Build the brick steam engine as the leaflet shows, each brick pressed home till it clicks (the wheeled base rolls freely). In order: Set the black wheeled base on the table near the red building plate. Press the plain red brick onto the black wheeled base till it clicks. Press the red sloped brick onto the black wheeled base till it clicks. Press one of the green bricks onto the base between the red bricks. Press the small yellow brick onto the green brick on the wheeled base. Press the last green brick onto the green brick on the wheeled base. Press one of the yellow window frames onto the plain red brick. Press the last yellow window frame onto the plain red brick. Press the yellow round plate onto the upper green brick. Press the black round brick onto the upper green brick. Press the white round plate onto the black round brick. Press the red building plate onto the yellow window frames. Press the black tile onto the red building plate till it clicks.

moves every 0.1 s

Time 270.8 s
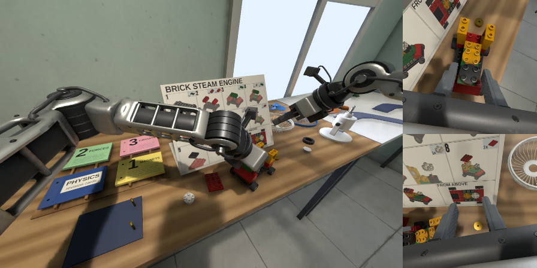C535 R567558354465577554584500555041e617516259 L538575323552576539560500420040e438530310

R499500500500500500515 L499481501
R492502495500499500500 L494473499500497500500
R483503490500498500500 L487469497500494500500e492479497
R475504484499497500500 L473472493500491500500e482479495
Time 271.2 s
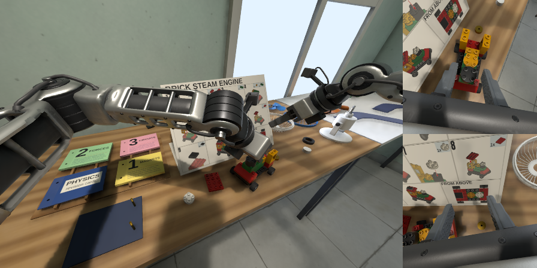C535 R563559352464577553583500556056e617516259 L535565322551575542564500423040e436524310

R468506480499496499500 L459479490500489500500e473483492
R461508476499496499500 L450487491499487500500e465489490
R456509473499495499500 L447492493499487501500e462493488
R454509471499495499500 L446497496500487501500e460498486
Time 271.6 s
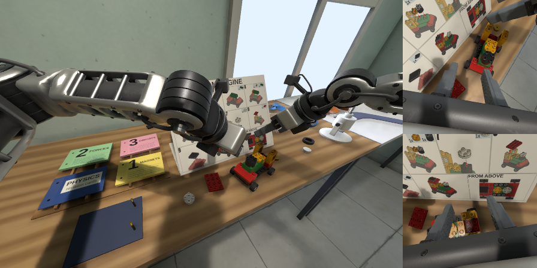C535 R547562342462578550579500561056e616513261 L515558319542576550576500435040e421519305

R454510471498495499500 L445501499500486500500e459500482
R454510471498495500500 L444503502500486500500
R454510471499494500500e482488517 L444504505499487501500
R454511471499494499500 L446506509499487501500
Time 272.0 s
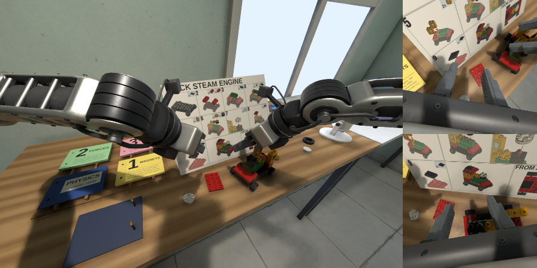C535 R527566329459579545574500567056e610509267 L492558319532576557588500452040e402520296

R454512471499495499500 L446508513500487501500
R454514471499495499500 L448509518500487500500
R455515472499495499500 L450509521499486500500
R456517473499495499500e465498526 L452509525500486500500
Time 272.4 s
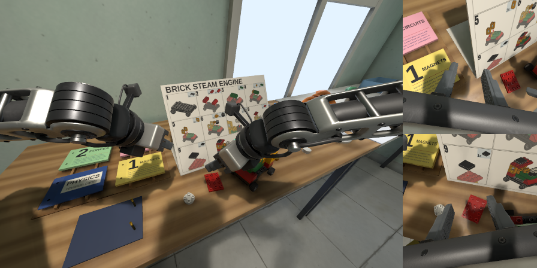C535 R507572317457581541569499573056e597506278 L469562326520576562595499470040e387526283

R458519474499495500500e463502525 L454510529500487501500
R465521477499495500500e467507522 L457510533500487501500
R472522482499496500500 L461511536500487500500
R482521488499497499500 L464511539500487500500
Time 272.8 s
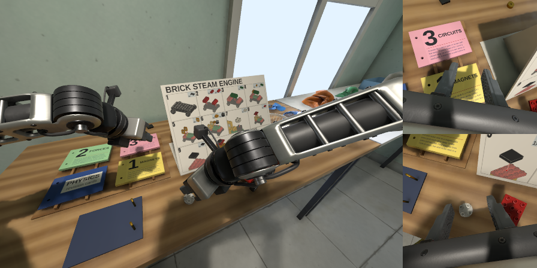C535 R491581307455581537563500577056e582509288 L450566340507576564599500490040e381530275

R490518494 L467511541500487500500e504501505
R497511498500499500500 L471511544500487500500
L475510546501487500500
L478510547500487500500
